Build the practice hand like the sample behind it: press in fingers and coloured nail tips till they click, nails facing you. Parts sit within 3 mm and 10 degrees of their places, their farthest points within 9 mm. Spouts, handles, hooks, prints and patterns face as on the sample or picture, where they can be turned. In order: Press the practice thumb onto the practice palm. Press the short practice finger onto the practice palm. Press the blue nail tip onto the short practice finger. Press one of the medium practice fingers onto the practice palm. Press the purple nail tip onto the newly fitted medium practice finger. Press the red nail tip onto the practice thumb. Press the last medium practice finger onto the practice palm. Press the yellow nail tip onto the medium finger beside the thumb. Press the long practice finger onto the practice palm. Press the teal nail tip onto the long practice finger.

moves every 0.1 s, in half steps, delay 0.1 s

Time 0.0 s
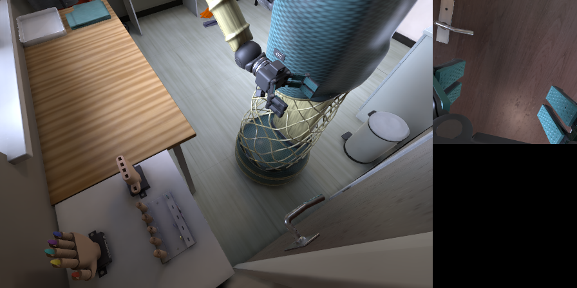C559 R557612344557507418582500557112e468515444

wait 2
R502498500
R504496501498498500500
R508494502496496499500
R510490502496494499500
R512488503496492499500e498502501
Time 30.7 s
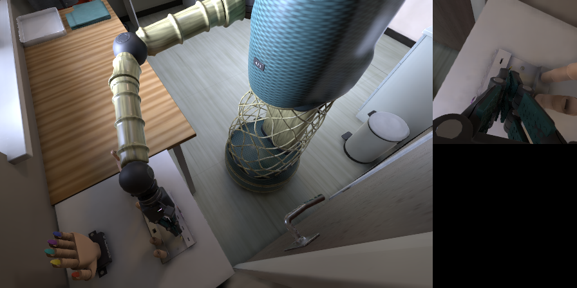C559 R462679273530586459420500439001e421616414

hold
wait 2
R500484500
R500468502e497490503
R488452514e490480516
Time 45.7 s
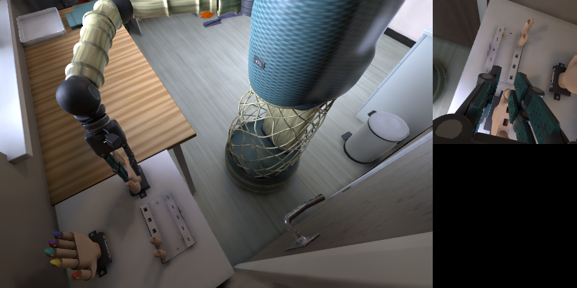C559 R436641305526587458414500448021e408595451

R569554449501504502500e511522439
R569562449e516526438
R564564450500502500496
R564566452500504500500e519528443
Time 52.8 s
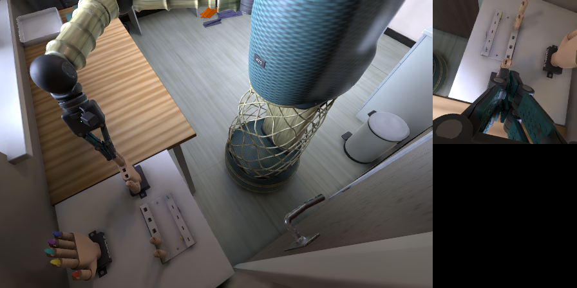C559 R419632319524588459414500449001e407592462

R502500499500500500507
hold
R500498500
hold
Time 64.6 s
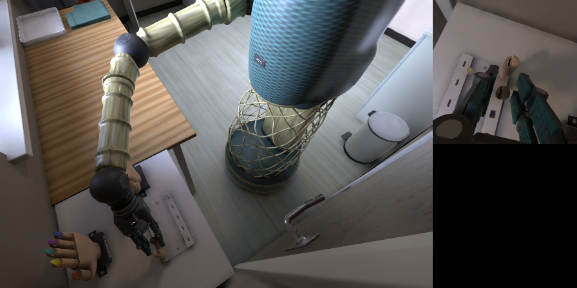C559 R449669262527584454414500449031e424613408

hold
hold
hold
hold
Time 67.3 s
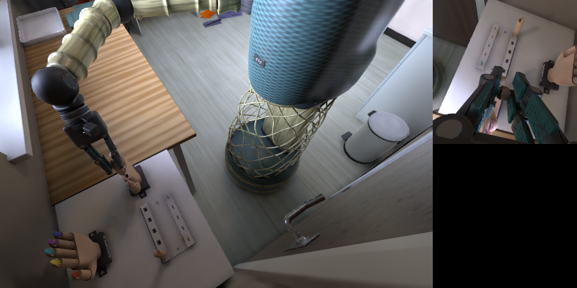C559 R423634309529584455416499445019e407597455

R500500500
hold
hold
hold
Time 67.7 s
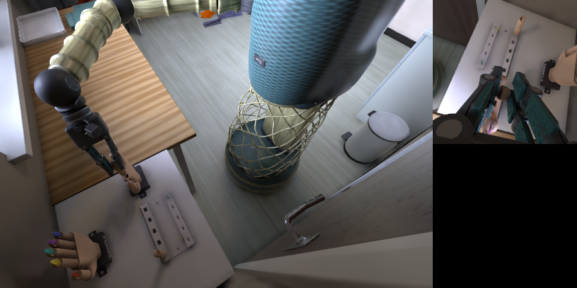C559 R423635310529585455416499445019e407597455

hold
R502498499
hold
hold
R500500500
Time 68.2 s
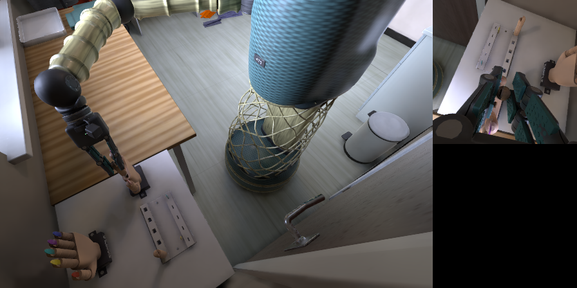C559 R424635309529585455416499445019e407597455

hold
R500504500
R500510500
R500516500500498498500
R500520500
R500522500e500518498
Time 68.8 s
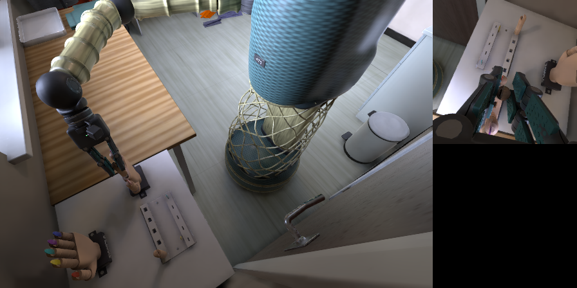C559 R423637309529584455417500445019e407598455

R500522500
R502520499
R502520499
R500528498
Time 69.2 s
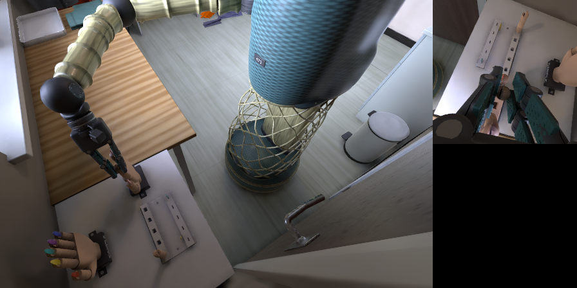C559 R423640309530584455417500445019e408601455

R501534496
R501536496
hold
hold
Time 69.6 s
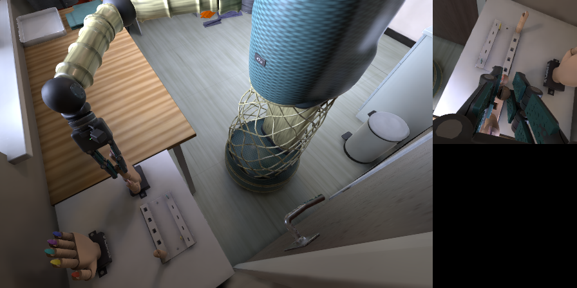C559 R424640309530584455417499445019e408601455

R500520498
R500506500e500504500
R500500500
R500496500
hold
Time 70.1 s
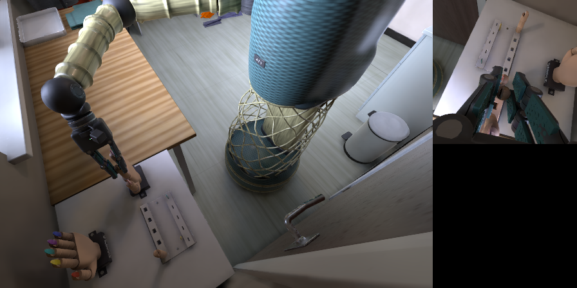C559 R424640309530584455417500445019e407601455

hold
R500496500500500500510
hold
hold
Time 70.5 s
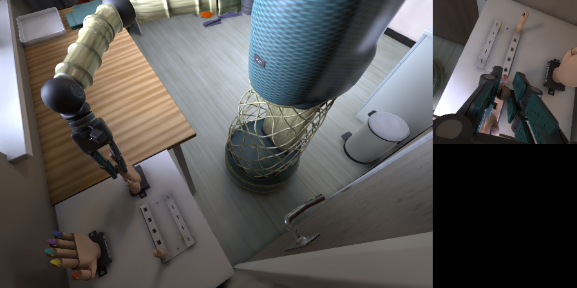C559 R424640309530584455417500445019e407601455

hold
hold
hold
hold
R500484500
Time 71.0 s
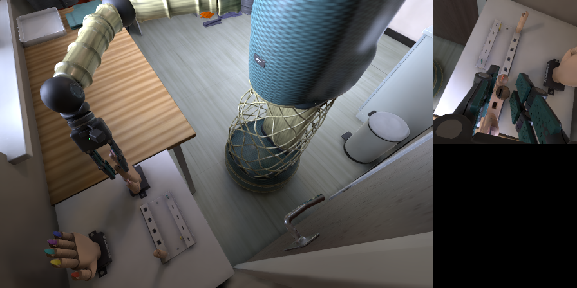C559 R423640309530584455417500445029e407600455

R503468497
R514462485500504500500e502478486
R530468471502506500496e503484472
R545492452502508500500e507492456
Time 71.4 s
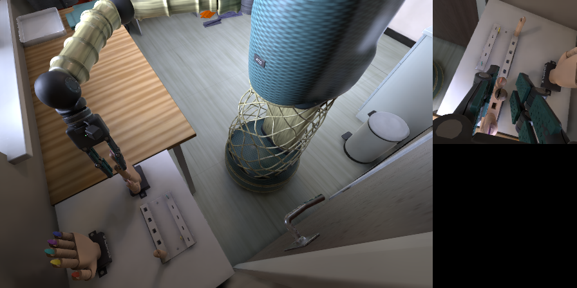C559 R425634308529584455416500446029e408597454

R559520439502510500494e510494443
R562538435500512500500e511504439
R562540435500512500500e513506439
R561542437500512502500e516506438
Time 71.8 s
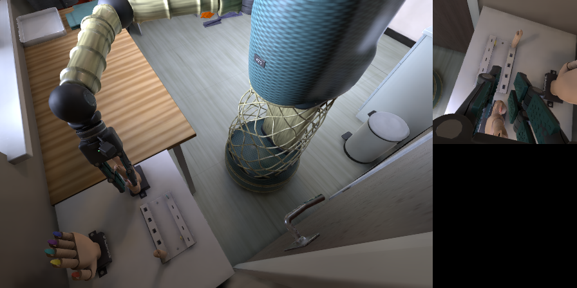C559 R436637296526585454412500452023e410596442

R561544437500512502496
R559548439500512500500
R556552440500512500500
R556556442500512500500
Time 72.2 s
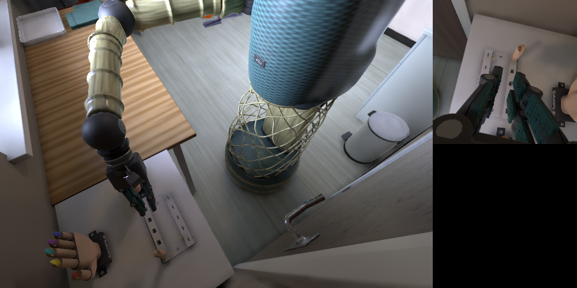C559 R450647282521585452408500460019e414597428

R554558443500512502496
R551558447500510502500
R548560450500510500500e528552447
R537562462500508500500e525564457
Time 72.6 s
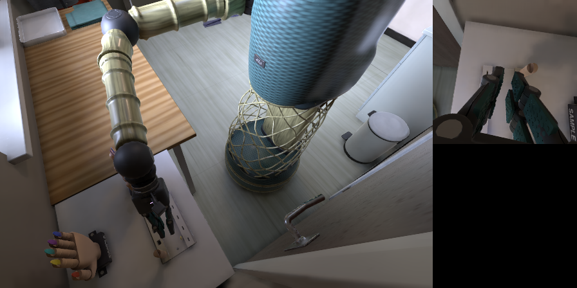C559 R462659270517585451405500468015e420598413

R522562477e517542475
R511546488498502501500e509524488
R505538497e506524493
R498516500
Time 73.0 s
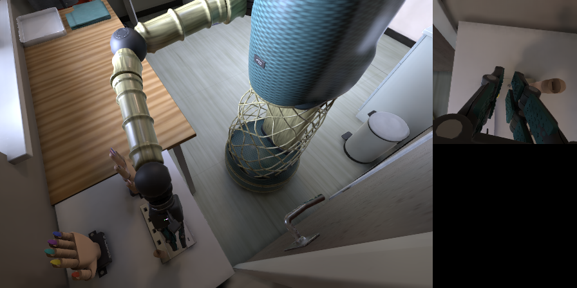C559 R468672264515585450404500471015e425608407

hold
hold
R500500500
hold
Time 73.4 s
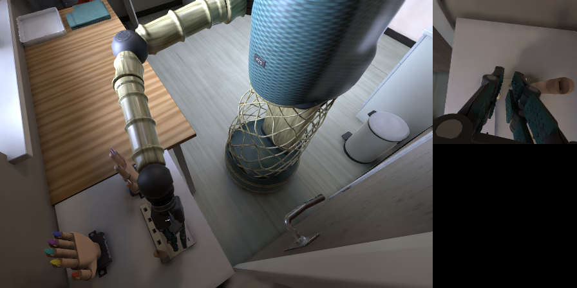C559 R468674264515585450404500471015e425610407

hold
hold
R500500502
hold
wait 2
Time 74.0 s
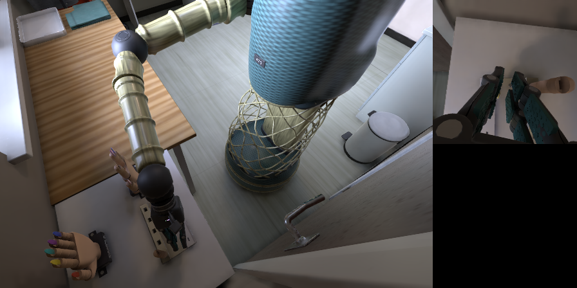C559 R467674264515585450404500471015e425610407

R502504499500504500500
R504508499500508500500
R504512499
R502514500502504500500
R500516500
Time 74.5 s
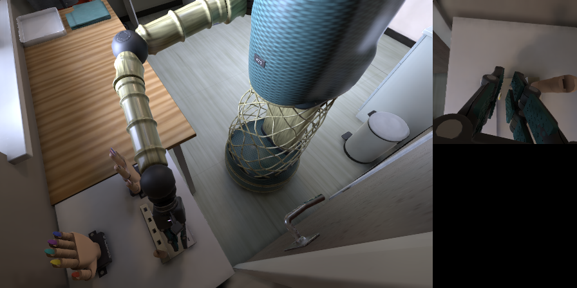C559 R468676264513585449403500475015e425610406

R500514500500500500500
R500510500
R500504500
hold
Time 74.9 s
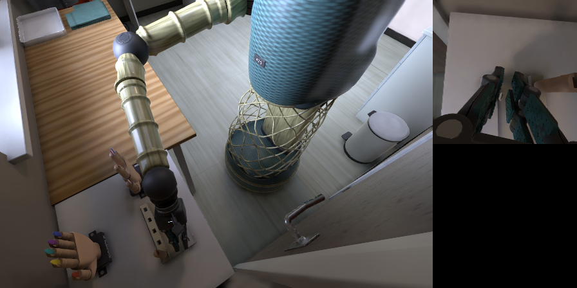C559 R468679264513586450403500476015e425611406

R500500500500500500485
R500500500
hold
hold
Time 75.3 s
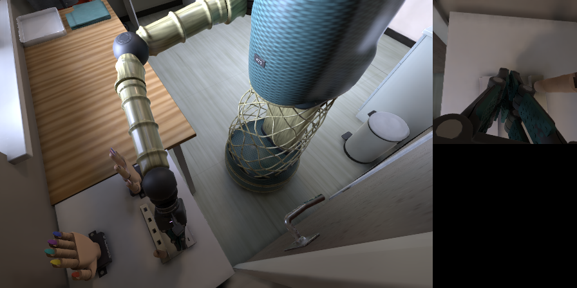C559 R468679264513586450403500476001e425611406

hold
hold
R500482500e500500502
R497462503
R485446517500498500500
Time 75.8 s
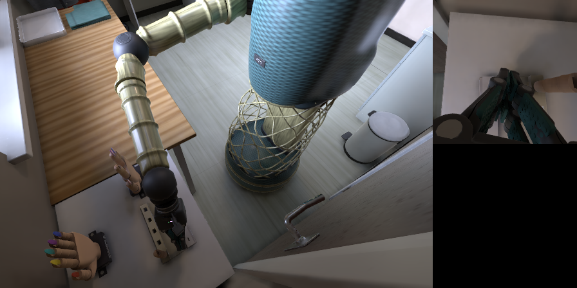C559 R468678263513585450403500476001e425611406

R471434532500494500500e477470535
R457426547500490498500e471472550
R451426554502490499500e468466560
R449424555502490500500e472464561
